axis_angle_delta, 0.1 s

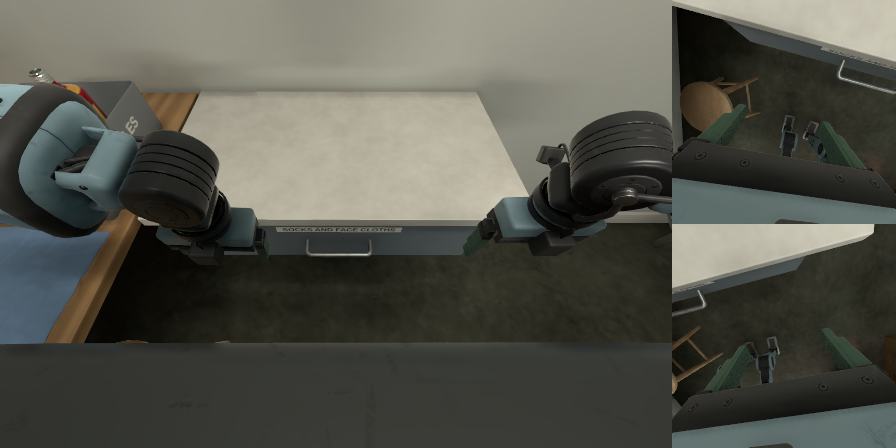R 388 -280 870, 7 -5 -100, -1 -100 5, 100. L 385 178 860, 10 11 -99, 2 -99 -11, 101. Base. Head 0 58. Camera 198 0 1252, 53 0 -85, 0 -100 0

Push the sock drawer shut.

done
